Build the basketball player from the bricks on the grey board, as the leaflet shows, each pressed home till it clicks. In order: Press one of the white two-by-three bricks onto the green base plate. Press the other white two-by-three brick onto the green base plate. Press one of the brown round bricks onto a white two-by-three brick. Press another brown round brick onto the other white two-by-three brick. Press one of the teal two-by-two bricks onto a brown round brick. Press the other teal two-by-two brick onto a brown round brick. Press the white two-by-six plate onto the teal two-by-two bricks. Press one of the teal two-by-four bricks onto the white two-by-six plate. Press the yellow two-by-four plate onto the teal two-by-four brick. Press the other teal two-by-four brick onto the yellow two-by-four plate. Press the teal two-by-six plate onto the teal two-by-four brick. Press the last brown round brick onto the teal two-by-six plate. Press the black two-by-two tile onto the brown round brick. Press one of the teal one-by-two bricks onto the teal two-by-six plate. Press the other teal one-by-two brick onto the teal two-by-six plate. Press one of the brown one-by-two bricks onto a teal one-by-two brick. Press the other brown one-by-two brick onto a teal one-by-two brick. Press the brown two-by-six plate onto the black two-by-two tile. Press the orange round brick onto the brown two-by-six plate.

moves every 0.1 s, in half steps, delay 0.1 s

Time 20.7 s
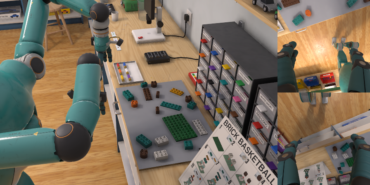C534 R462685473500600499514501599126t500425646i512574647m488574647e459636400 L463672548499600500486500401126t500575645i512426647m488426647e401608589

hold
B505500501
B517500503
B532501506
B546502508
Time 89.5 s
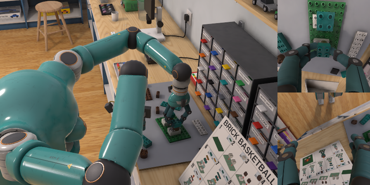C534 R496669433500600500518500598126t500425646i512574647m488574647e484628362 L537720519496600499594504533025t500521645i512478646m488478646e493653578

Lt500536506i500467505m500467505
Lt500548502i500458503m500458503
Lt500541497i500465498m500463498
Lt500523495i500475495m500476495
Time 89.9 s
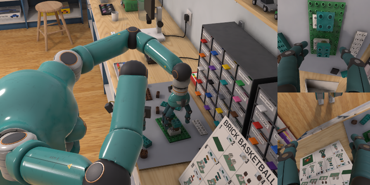C534 R496669433500600500518500598126t500425646i512574647m488574647e484628362 L537720520496600499594504533096t500558651i512445652m488445652e493653578

Lt500512495i500485495m500486495
Lt500507497i500491497m500492497
Lt500499499i500501499m500501499
L500494500t500488500i500511500m500511500
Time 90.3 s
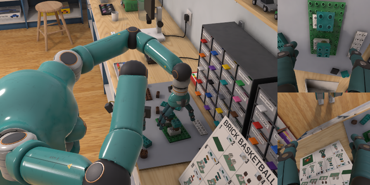C534 R496669433500600500518500598126t500425646i512574647m488574647e484628362 L537720519496600499594504533126t500575646i512427647m488427647e493653578

L499488502m500512500
L501482503t500489499i500510499m500510499
L501478503t500493499i500509499m500510499
L505474507501502498500t500494500i500510500m500511500
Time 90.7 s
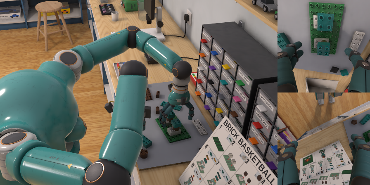C534 R496669433500600500518500598126t500425646i512574647m488574647e484628362 L537717520496600499594504533103t500561646i512440647m488441647e492652578

L507474513t500495500i500511500m500512500
L512478520500502500500t500494500i500512499m500512497
L518484525t500493500i500511496m500512493
L523490530500502500500t500492500i500512490m500513486
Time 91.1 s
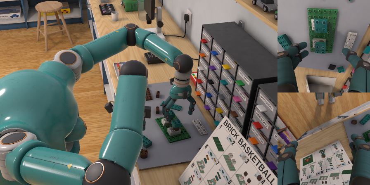C534 R496669433500600500518500598126t500425646i512574647m488574647e484628362 L539712523497600499595503531082t500554646i512454646m488456645e491650579

L524496531501502498500t500491499i500513485m500512487
L528500528t500491495i500511488m500510491
L530502525501502498500t500491491i500505493m500503496
L532504521t500491488i500503498m500503499
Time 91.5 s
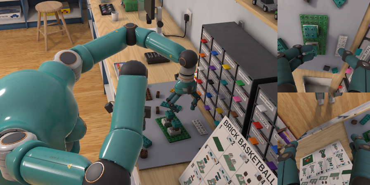C534 R496669433500600500518500598126t500425646i512574647m488574647e484628362 L544711529498600499595502530058t500544644i512469633m488470632e491650580

L534508518501502498500t500489488i500503499
L536510512t500491493i500501500m500501500
L537514508500502500500t500496502i500504499m500504499
L533518506501502498500t500505504i500501500m500501500
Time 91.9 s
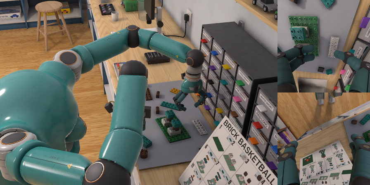C534 R496669433500600500518500598126t500425646i512574647m488574647e484628362 L552713533498600500596502529041t500530630i512472631m488472631e493651578

L529524504501502498500t500500498
L525528504501502498500t500498496
L521532502t500496496
L519530503499502497500
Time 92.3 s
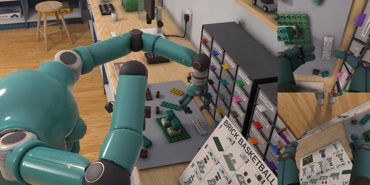C534 R496669433500600500518500598126t500425646i512574647m488574647e484628362 L558717534499600500596501527041t500531631i512473630m488473630e496654574

L514526503t500498500
L510522503
L508520502t500499500
L507516499
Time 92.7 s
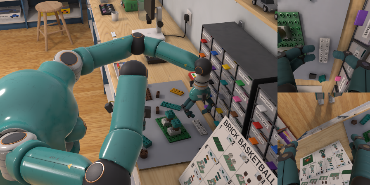C534 R496669433500600500518500598126t500425646i512574647m488574647e484628362 L561724534500600500596500527038t500529630i512473630m488473630e497657572

L505510498500502500500
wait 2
L500500500
hold
L500502500
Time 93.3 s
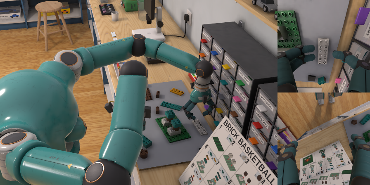C534 R496669433500600500518500598126t500425646i512574647m488574647e484628362 L562726534500600500597500526038t500528629i512473630m488473630e498659571

L499514502
L499526502
L500538500e502508496
L500542500501502498500
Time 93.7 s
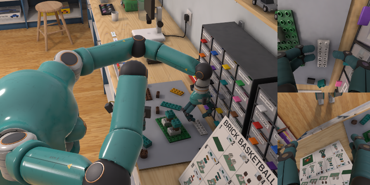C534 R496669433500600500518500598126t500425646i512574647m488574647e484628362 L562728534500600500597500526038t500528629i512473630m488473630e498660571

L498534499
L498524499
L500512500
hold
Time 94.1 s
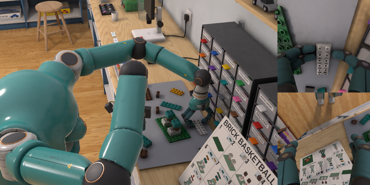C534 R496669433500600500518500598126t500425646i512574647m488574647e484628362 L562736534500600500597500525038t500528629i512473630m488473630e498662571

hold
Lt500492500i500508500m500508500
Lt500499500i500501500m500501500
Lt500497499i500502499m500502499
Lt500495498i500503499m500504499
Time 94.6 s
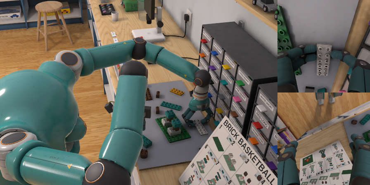C534 R496669433500600500518500598126t500425646i512574647m488574647e484628362 L562736534500600500597500525031t500525630i512476630m488477630e498662571

Lt500493497i500506498m500506498
hold
Li500504499
Lm500504499
Lt500495498
Lt500497500i500503500m500503500
Lt500498500i500501500m500502500
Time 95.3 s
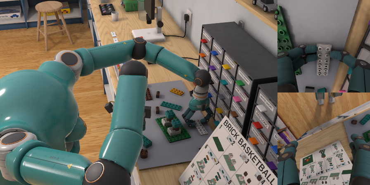C534 R496669433500600500518500598126t500425646i512574647m488574647e484628362 L562736534501600500597499525026t500522629i512479630m488479630e498662571

hold
L500500500
L500496500
L498482499
L496458500500498500500t500497499i500503499m500503499
L487434500
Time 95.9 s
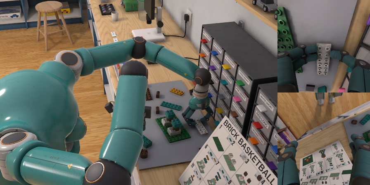C534 R496669433500600500518500598126t500425646i512574647m488574647e484628362 L562733534500600500597500525026t500522629i512479630m488479630e498661571

L472414501500496500500t500497499m500504499
L454406501499494502500t500496499i500503500
L438412501499494502500t500495498i500504499
L422440502502496501500t500494497m500505498
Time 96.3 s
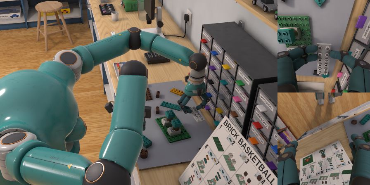C534 R496669433500600500518500598126t500425646i512574647m488574647e484628362 L554715534500600500596500528025t500522629i512479630m488479630e494653576

L409478502502496501500i500505498m500506498
L423512500499496502500
L457534500499496502500t500493496i500506498
L484536501
